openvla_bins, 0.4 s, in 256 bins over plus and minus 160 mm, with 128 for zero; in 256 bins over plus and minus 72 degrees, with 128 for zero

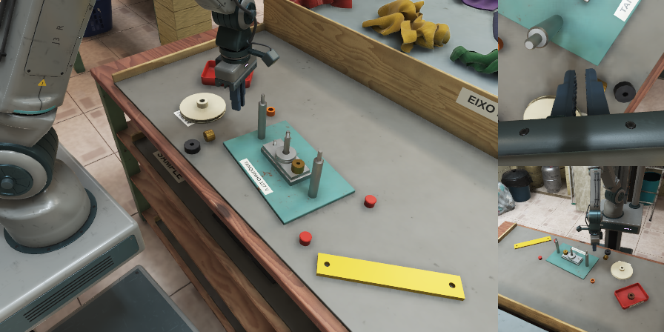R -26 -150 897, 2 70 72, -46 64 -61, 10. Base. Camera 661, 0 -71 -70

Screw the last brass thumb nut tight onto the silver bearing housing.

105 141 146 134 117 87 93 128 128 128
